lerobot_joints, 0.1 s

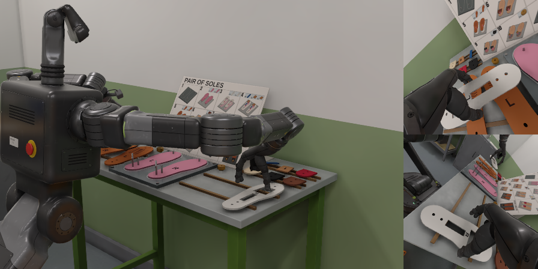R joints 106 75 -106 84 130 -79 -87, 434 -407 54, 1 0 -100, 0 100 0, 90, tips 15 -6 124, 24 100 126, 6 99 125, -10 40 66, -21 39 59. L joints 102 66 -92 132 57 -84 80, 442 252 92, 0 1 -100, -98 -21 0, 74, tips 16 -3 124, 24 -91 125, 7 -93 125, -10 -42 56, -22 -42 51. Torso joints 217. Base. Camera -689 -1274 582, 70 67 -26, 69 -72 -1
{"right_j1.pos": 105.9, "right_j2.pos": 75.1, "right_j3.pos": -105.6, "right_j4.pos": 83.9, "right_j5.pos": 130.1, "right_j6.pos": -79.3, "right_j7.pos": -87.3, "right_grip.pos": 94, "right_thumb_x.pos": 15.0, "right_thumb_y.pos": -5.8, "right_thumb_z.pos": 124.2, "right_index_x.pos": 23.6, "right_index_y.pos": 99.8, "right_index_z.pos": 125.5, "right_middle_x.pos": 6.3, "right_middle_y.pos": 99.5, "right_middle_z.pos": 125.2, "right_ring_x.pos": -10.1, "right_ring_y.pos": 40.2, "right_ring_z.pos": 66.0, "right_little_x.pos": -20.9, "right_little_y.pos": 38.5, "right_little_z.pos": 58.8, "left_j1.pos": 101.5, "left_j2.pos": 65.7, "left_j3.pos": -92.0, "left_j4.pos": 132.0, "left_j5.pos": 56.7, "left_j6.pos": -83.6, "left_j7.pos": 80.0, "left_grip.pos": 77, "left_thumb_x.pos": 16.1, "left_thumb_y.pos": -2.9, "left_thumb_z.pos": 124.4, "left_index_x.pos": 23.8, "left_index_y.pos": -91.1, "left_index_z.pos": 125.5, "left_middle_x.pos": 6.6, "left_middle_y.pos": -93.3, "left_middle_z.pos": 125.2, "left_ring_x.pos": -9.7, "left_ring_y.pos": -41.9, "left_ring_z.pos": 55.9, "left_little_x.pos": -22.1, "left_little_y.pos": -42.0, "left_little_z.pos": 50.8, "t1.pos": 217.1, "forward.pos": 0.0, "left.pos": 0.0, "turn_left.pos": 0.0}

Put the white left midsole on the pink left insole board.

{"right_j1.pos": 105.9, "right_j2.pos": 75.1, "right_j3.pos": -105.6, "right_j4.pos": 83.9, "right_j5.pos": 130.1, "right_j6.pos": -79.3, "right_j7.pos": -87.3, "right_grip.pos": 94, "right_thumb_x.pos": 15.0, "right_thumb_y.pos": -5.7, "right_thumb_z.pos": 124.3, "right_index_x.pos": 23.6, "right_index_y.pos": 99.7, "right_index_z.pos": 125.5, "right_middle_x.pos": 6.3, "right_middle_y.pos": 99.9, "right_middle_z.pos": 125.2, "right_ring_x.pos": -10.2, "right_ring_y.pos": 40.3, "right_ring_z.pos": 65.9, "right_little_x.pos": -20.5, "right_little_y.pos": 38.5, "right_little_z.pos": 59.0, "left_j1.pos": 100.4, "left_j2.pos": 65.3, "left_j3.pos": -90.7, "left_j4.pos": 131.0, "left_j5.pos": 60.3, "left_j6.pos": -72.9, "left_j7.pos": 64.5, "left_grip.pos": 62, "left_thumb_x.pos": 16.1, "left_thumb_y.pos": -23.9, "left_thumb_z.pos": 123.5, "left_index_x.pos": 23.0, "left_index_y.pos": -80.6, "left_index_z.pos": 125.7, "left_middle_x.pos": 6.5, "left_middle_y.pos": -82.9, "left_middle_z.pos": 124.3, "left_ring_x.pos": -10.7, "left_ring_y.pos": -42.9, "left_ring_z.pos": 55.9, "left_little_x.pos": -21.8, "left_little_y.pos": -42.0, "left_little_z.pos": 50.7, "t1.pos": 217.1, "forward.pos": 0.0, "left.pos": -0.1, "turn_left.pos": 0.0}
